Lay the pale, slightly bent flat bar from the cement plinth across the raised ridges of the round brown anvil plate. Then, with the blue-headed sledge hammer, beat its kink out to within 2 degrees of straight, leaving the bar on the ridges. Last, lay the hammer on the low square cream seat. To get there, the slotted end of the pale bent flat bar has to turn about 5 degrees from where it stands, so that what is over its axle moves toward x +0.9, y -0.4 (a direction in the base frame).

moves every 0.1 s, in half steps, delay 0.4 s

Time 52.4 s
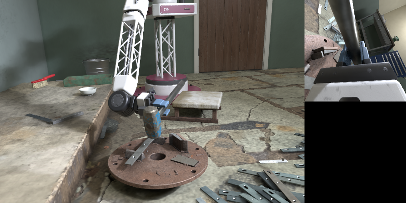C514 R513568482590501456492402480025e493445598

R486512507
R482500508
R482494508
R486494507494500500500
R495480503
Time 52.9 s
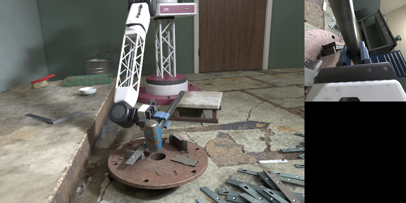C514 R513580482590501456492402480025e494462604

R500458500
R496450507488500505500
R489468525475498510500e483448486
R482494542468500512500e481476497
R481512547467500511500e479496506
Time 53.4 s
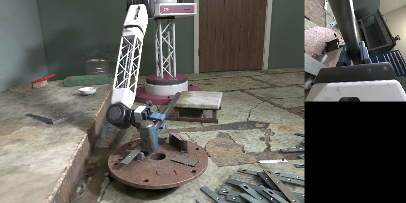C514 R509581484590500456491402481025e492462604

R482514540471500509500e483506507
R487514531478500507500e486508507
R493506520488500505500e492502503
Re496498499
hold
